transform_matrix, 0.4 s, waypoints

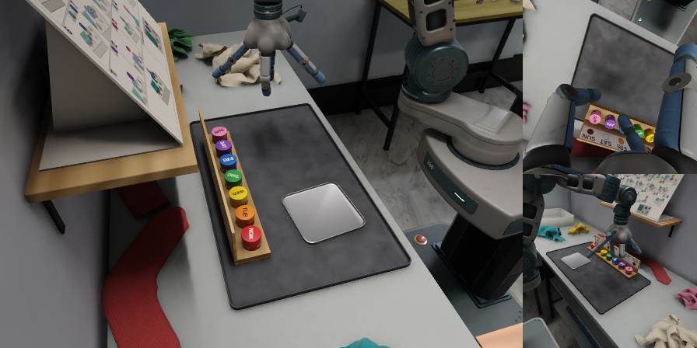R 501 -262 175, 0 0 -100, 40 92 0, 47, tips 0 -33 158, 124 0 138, 0 33 158, -124 0 138. Base. Camera 746 526 650, -20 -70 -69, -96 28 -1
matrix: -0.918 0.397 -0.004 0.501 0.397 0.918 0.001 -0.262 0.004 -0.001 -1.000 0.175; gripper: 0.047; thumb: 0.000 -0.033 0.158; index: 0.124 0.000 0.138; middle: 0.000 0.033 0.158; ring: -0.124 0.000 0.138
base: 0.000 0.000 0.000

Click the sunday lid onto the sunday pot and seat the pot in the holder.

done
